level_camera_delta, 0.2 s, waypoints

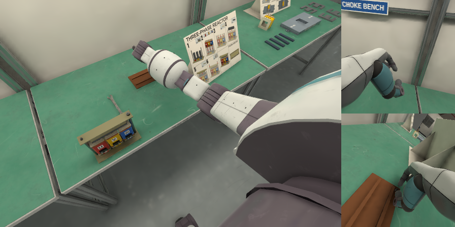R -51 725 772, 0 100 0, 82 0 57, 7, tips 24 39 133, 26 78 135, 9 54 92. L -790 355 212, 12 67 73, 84 32 -43, 18, tips 24 -31 134, 25 -86 135, 8 -54 93. Base. Camera 1500, 0 83 55, 100 0 0

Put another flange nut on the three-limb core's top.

R499506500500500500499t499501500i500499501m500501499 L500501500500501500501t500501500i500500500m500500500 B500500500
